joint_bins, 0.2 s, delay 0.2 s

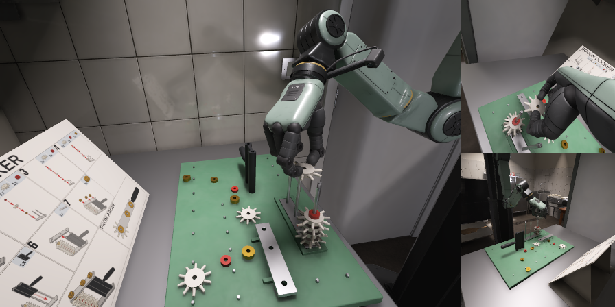R joints -1 6 121 32 -101 -23, 505 139 204, -14 16 -98, 75 66 0, 18, tips 22 29 130, 24 77 132, 8 54 76, -14 52 67. Torso joints 816. Base. Camera 631 481 422, 2 -89 -46, -100 0 -4

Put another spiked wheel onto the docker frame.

126 123 131 127 131 128 5 128 128 128 128 128 128 128 128 128 128 128 128 128 128 128 128
